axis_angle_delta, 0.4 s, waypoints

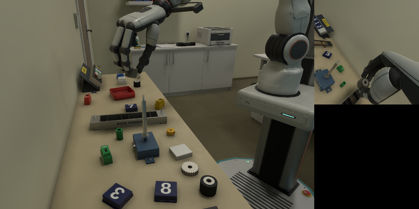R 645 -197 215, 24 -7 -97, 97 2 24, 28, tips 21 41 176, 34 90 177, 9 90 178, -15 61 79, -31 60 72. Camera 982 350 366, -57 -72 -40, -78 62 -1

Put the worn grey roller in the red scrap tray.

position: -4.6 -12.5 -2.0; rotation: 0.06 -0.22 -0.97 27.9; gripper: 1.4; thumb: 0.1 1.4 -0.4; index: -0.1 -0.5 -0.1; middle: 0.0 -0.8 -0.3; ring: 0.0 0.1 0.0; little: 0.1 -0.1 0.1
